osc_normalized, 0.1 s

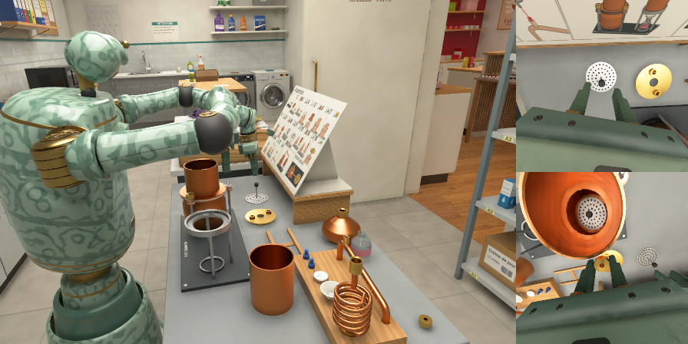R 462 25 212, 0 0 -100, 0 100 0, 25. L 592 195 122, 15 -4 -99, -26 -96 0, 40. Base. Camera 355 -977 582, 19 91 -36, 98 -22 -3

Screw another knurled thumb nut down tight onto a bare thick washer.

[0.000, 0.000, 0.000, 0.000, 0.000, 0.000, 0.98, 0.000, 0.000, 0.000, 0.000, 0.000, 0.000, 0.27, 0.000, 0.000, 0.000]
